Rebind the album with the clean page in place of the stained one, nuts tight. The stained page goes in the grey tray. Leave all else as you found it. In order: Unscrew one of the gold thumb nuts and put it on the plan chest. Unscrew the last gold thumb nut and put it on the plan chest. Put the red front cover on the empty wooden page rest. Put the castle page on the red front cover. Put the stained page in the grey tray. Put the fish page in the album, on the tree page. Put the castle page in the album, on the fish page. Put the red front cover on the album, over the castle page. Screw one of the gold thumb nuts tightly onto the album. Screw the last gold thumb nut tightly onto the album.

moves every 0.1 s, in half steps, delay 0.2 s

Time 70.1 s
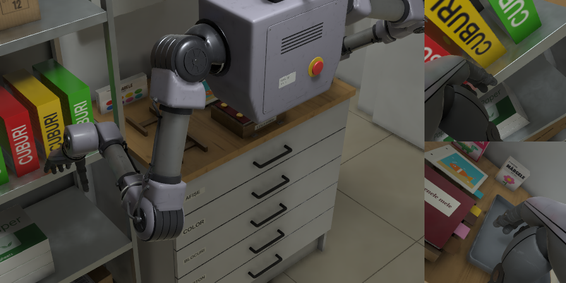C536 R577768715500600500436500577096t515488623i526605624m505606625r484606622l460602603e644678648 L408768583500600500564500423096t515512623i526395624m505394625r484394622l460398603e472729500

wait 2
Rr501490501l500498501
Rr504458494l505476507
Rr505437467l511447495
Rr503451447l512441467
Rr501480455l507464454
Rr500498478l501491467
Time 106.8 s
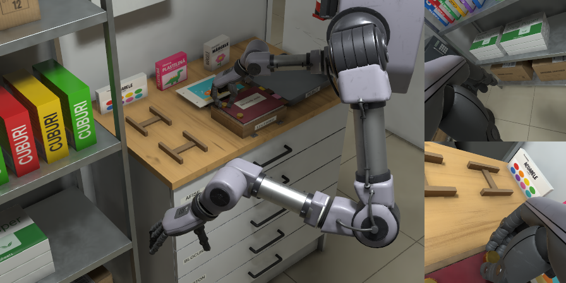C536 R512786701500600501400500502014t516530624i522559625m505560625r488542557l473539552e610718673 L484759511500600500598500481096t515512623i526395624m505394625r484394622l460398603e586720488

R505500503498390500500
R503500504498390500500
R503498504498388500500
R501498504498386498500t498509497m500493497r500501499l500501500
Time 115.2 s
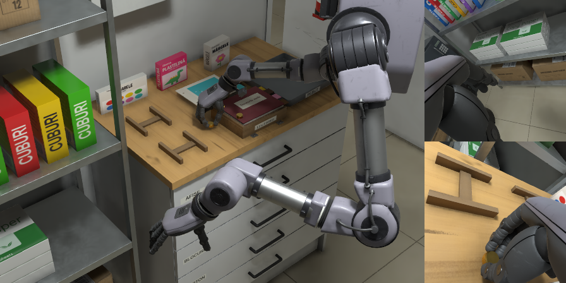C536 R500798688500600500401500483014t515530625i522559625m505559625r488543556l472540551e593725662 L484759511500600500598500481096t515512623i526395624m505394625r484394622l460398603e586720488

R498502500t500499500i500501500m500501500
Ri500501500
Rt500500499i500501500m500501500
Rt500499500i500502500m500501500
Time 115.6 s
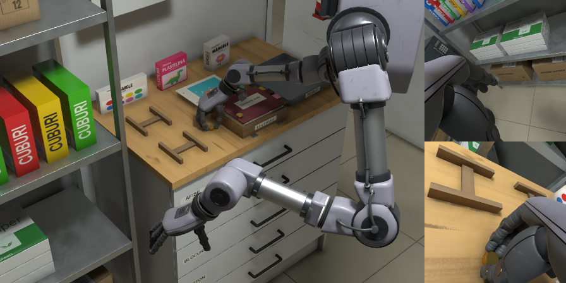C536 R500800688500600500401500484017t515528625i522560625m505560625r488543556l472540551e593725661 L484759511500600500598500481096t515512623i526395624m505394625r484394622l460398603e586720488

Rt500495500i501505500m500506500
Rt500493500i501508500m500508500r500498505l500499504
Rr500497506
Rr500498507l500499504
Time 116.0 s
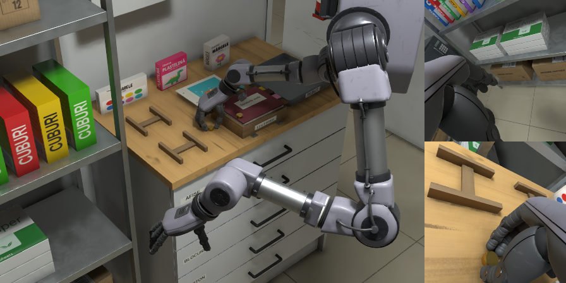C536 R500800688500600500401500484023t515526625i522564625m505564625r488543556l472540551e593725661 L484759511500600500598500481096t515512623i526395624m505394625r484394622l460398603e586720488

R500490500r500499505l500499504
R500464500t501500500r500500504l500499504
R502436500500506500500t500503500l500499503
R506418501500518500500l500499502
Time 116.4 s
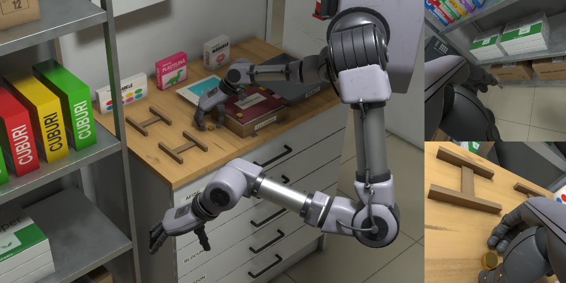C536 R500796688500600500401500484033t515521624i522569625m505569626r489540565l473539557e594725662 L484759511500600500598500481096t515512623i526395624m505394625r484394622l460398603e586720488

R514422499500538498500t500503500
R522448498500564498500
R528474497500584500500
R532488496500594500500
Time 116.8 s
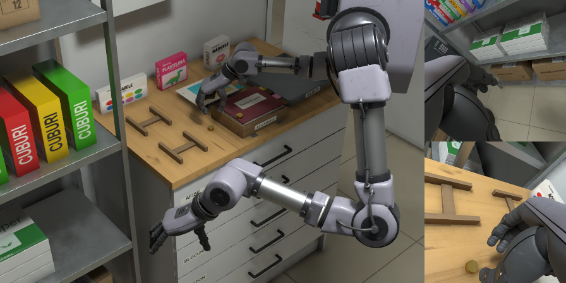C536 R503781688500600500401500512029t515524624i522569625m505569626r489540566l473538559e603725659 L484759511500600500598500481096t515512623i526395624m505394625r484394622l460398603e586720488

R530494496500594500500
R528496497502592500500
R530498496502596500500
R530498496502596500500
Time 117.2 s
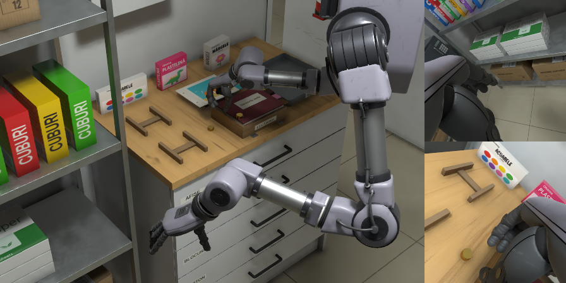C536 R510779688500600499431500572029t515525624i522569625m505569626r489540566l473538559e604728643 L484759511500600500598500481096t515512623i526395624m505394625r484394622l460398603e586720488

R530498496502594498500
R530498496500594498500
R528498497500592498500
R530498496502594498500
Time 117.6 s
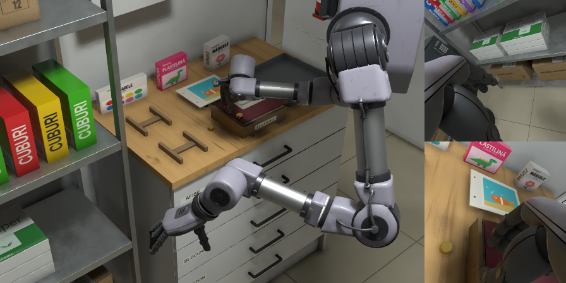C536 R516778687500600500486500599029t515525624i522569625m505569626r489540566l473538559e598729635 L484759511500600500598500481096t515512623i526395624m505394625r484394622l460398603e586720488

R530498496502592498500
R530498496500592498500
R524498498500580498500
R512498500500544498500
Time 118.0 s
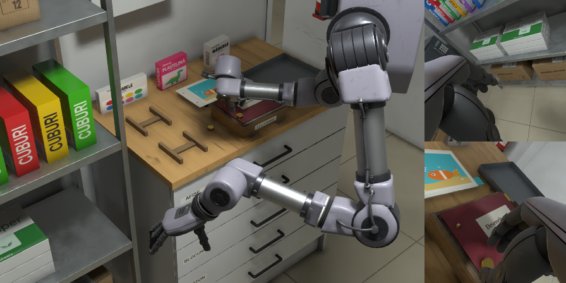C536 R522778686499600500552500585029t515525624i522569625m505569626r489540566l473538559e587729634 L484759511500600500598500481096t515512623i526395624m505394625r484394622l460398603e586720488

hold
hold
hold
R500516500500510498500
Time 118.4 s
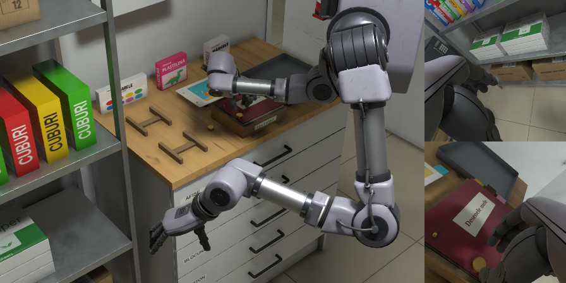C536 R525777686500600500574500567029t515525624i522569625m505569626r489540566l473538559e581728638 L484759511500600500598500481096t515512623i526395624m505394625r484394622l460398603e586720488

R500532500500522500500
R500532500500522500500
R500528500498518500500
R500524500500516500500
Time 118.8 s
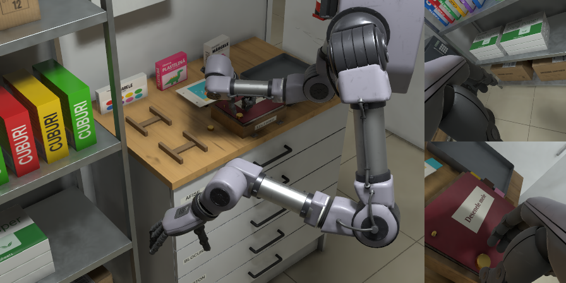C536 R525782686500600500581500558029t515525624i522569625m505569626r489540566l473538559e578728639 L484759511500600500598500481096t515512623i526395624m505394625r484394622l460398603e586720488

R500518500500512500500
hold
R500504498500502500500
hold
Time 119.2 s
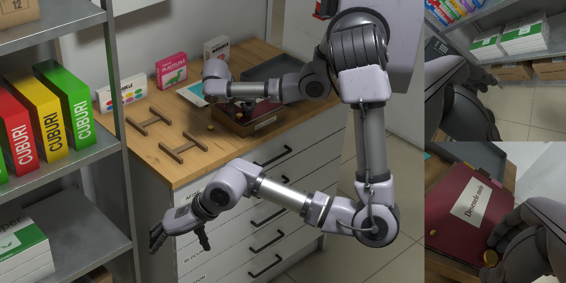C536 R525786686500600500586500551029t515525624i522569625m505569625r489540566l473538559e576727640 L484759511500600500598500481096t515512623i526395624m505394625r484394622l460398603e586720488

hold
R500502498t500503500i500497500m500496500
R500500500t500504500i500495500m500495500
Rt500504500m500495500
Rt500504500i499495500m500495500
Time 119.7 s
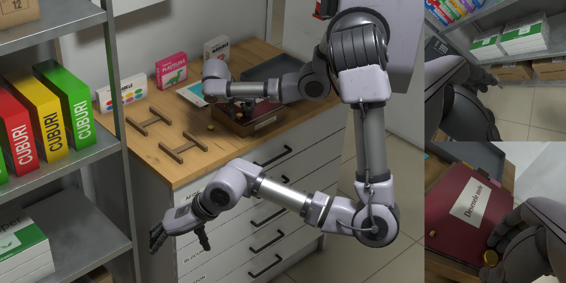C536 R525786686500600501587499550026t515526624i522568625m505567625r489540566l473538559e576727640 L484759511500600500598500481096t515512623i526395624m505394625r484394622l460398603e586720488

Rt500504500i500495500m500495500
R500500498498492500500t500499500i499494500m500495500
R500502498498454500500t500499500i499494500m500495500
R500502498500412500500t500507498i500496498m500497498
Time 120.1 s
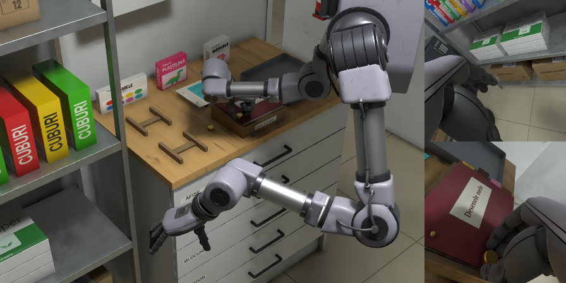C536 R525786686500600500586500551017t515530625i522562626m505561626r489540566l473538559e576727640 L484759511500600500598500481096t515512623i526395624m505394625r484394622l460398603e586720488

R500502498500392502500t502520494i499491496m500492496r500500498l500500498
R498502498500390502500t503531488i499485493m500489493r500500497
R498502500500390502500t503531487i499482493m500487493r500500497l500500497
R498502500500388502500r500500497
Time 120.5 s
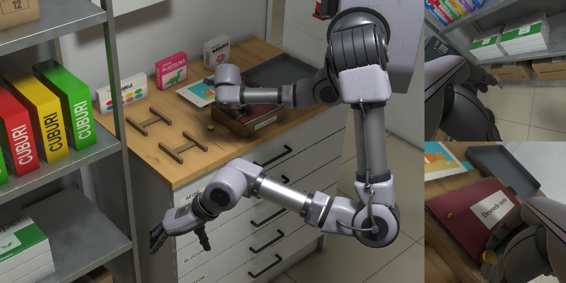C536 R525786686500600500539500592013t516531624i522561625m505558625r489540565l473538558e594729633 L484759511500600500598500481096t515512623i526395624m505394625r484394622l460398603e586720488

R498500498500388502500r500500497l500500498
R500500498500396502500r500500497l500500498
R500500498500436502500r500501497l500500498
R498500498498478500500
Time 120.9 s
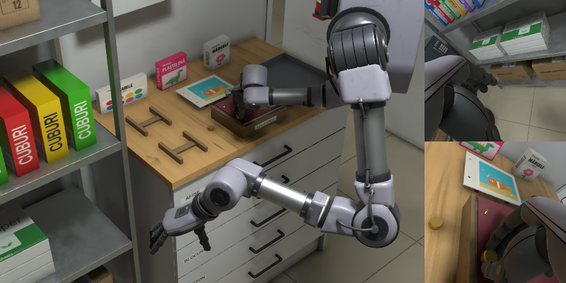C536 R525786686501600500458500591013t515532624i522561625m505559624r489540561l473538555e614727638 L484759511500600500598500481096t515512623i526395624m505394625r484394622l460398603e586720488

R498500498498496500500r500501498l500501498
hold
Rt502523491i499486495m500490495
Rt501508498i500495499m500496499l500499501
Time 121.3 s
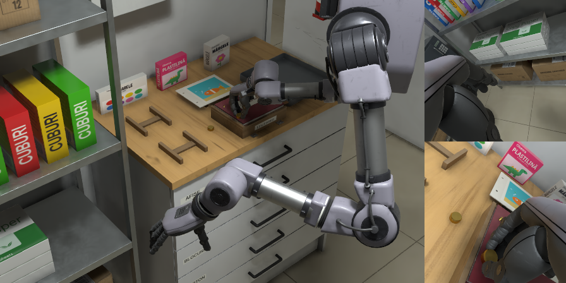C536 R525786686500600500441500581013t515532624i522561625m505559625r488541558l473538553e616726640 L484759511500600500598500481096t515512623i526395624m505394625r484394622l460398603e586720488

Rt500499500i500501500m500501500r500500501
R500498500
R500494500500510500500i500501500
R500494500500548500500t500499500m500500499
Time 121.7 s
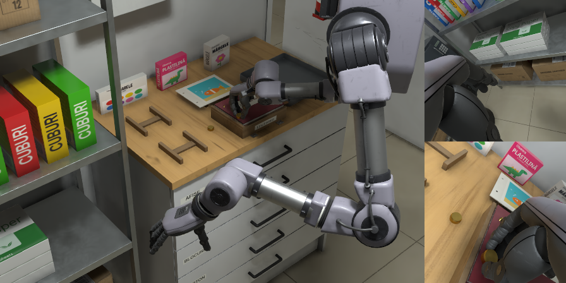C536 R525786686500600500441500581016t515531624i522563626m505560625r488541558l473538554e616726640 L484759511500600500598500481096t515512623i526395624m505394625r484394622l460398603e586720488

R498498500500588500500t500497500i500502500m500502500
R498500498500608500500t500494500i501506499m500508500r500499502l500500502
R498500500500612500500r500499505l500500504
R500500500500612498500t500497500i500503500r500499506l500500504
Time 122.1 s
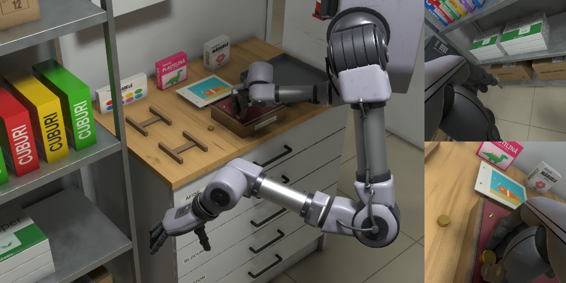C536 R525785686500600500481500598020t515528624i522565626m505562625r488541558l473537554e604729634 L484759511500600500598500481096t515512623i526395624m505394625r484394622l460398603e586720488

R500498500500614498500l500500503
R498498500502614498500r500500503l500500502
R500498502501604496500t500502500i500499500m500499500
R500500502499566496500t500505500i500496500m500496500l500500501
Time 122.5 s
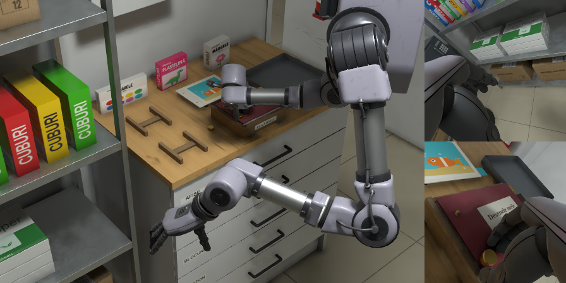C536 R525785686498600500560501580029t515524624i522569625m505568625r489540564l473537558e583728637 L484759511500600500598500481096t515512623i526395624m505394625r484394622l460398603e586720488

R499504504500524498500i500495500
R500506502t500504500i500495500m500496500
R500502500t500504500i500495500m500496500
Ri500495500m500496500
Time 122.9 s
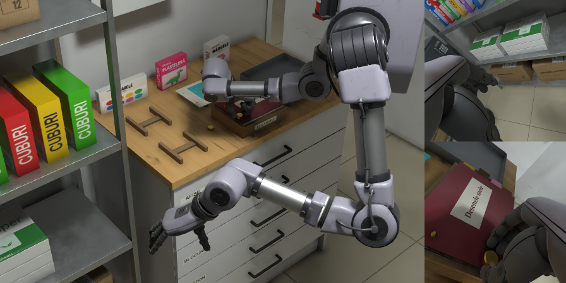C536 R525786687500600500587500550021t515529624i522565625m505565625r489540566l473537559e576727641 L484759511500600500598500481096t515512623i526395624m505394625r484394622l460398603e586720488

Rt500498500i500495500m500496501
R500502500500492500500i499494500m500501500
R500502498500454500500t501505499i500498499m500500499
R497502496498412500500t501510498i500497498m500498498r500500498l500501498
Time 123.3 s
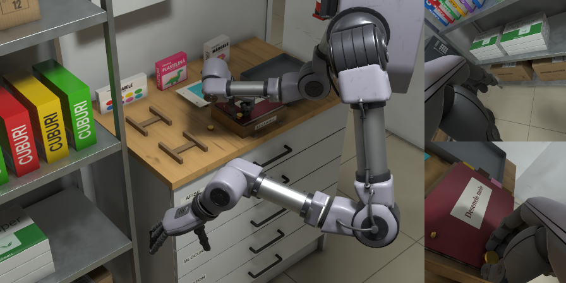C536 R525786687500600500586500551017t514528624i522561626m505561626r489540566l473537559e576727641 L484759511500600500598500481096t515512623i526395624m505394625r484394622l460398603e586720488

R499502496500392500500t501513497i500495497m500495498r500500497l500500497
R500502498500388502500i499493497r500500497
R500502498500390502500r500500497l500500498
R502502498500388502500r500500497l500500498
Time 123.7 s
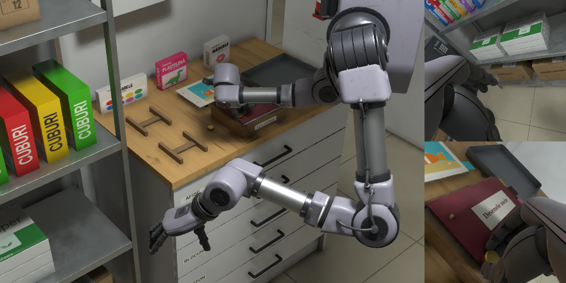C536 R524786686500600500539500592015t515531624i522561625m505561624r489540563l473538557e593729634 L484759511500600500598500481096t515512623i526395624m505394625r484394622l460398603e586720488

R502500498500388502500r500500497l500500498
R502500498500386502500
R502502498500388502500r500501497l500501498
R504502499500386502500
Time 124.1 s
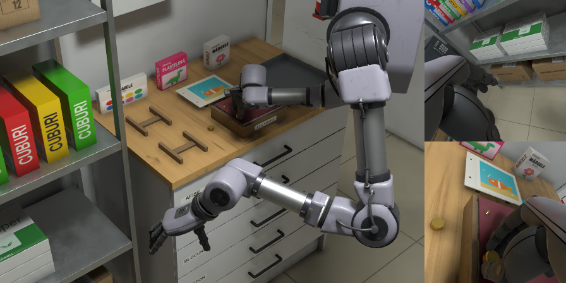C536 R524786686501600499468501595014t515531624i522561625m505561625r489540560l473538555e609728635 L484759511500600500598500481096t515512623i526395624m505394625r484394622l460398603e586720488

R504500499500388502500
R504500499500386500500m500495498r500501498l500501498
R502502500498386500500
R502502502498388500500
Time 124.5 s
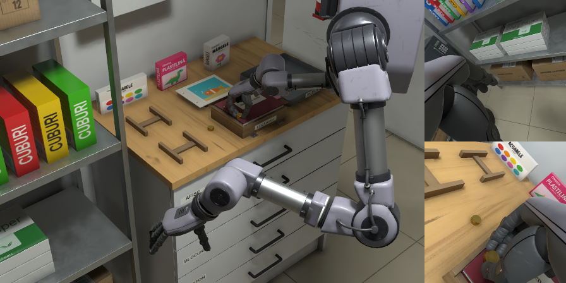C536 R525786686501600501405501530014t516532624i522561625m505561625r488541557l473539553e624721658 L484759511500600500598500481096t515512623i526395624m505394625r484394622l460398603e586720488

R502502502498390500500
R502502502498386500500t498510498i500494499r500501500l500501499
R502500502496388501500
R502500502496388501500
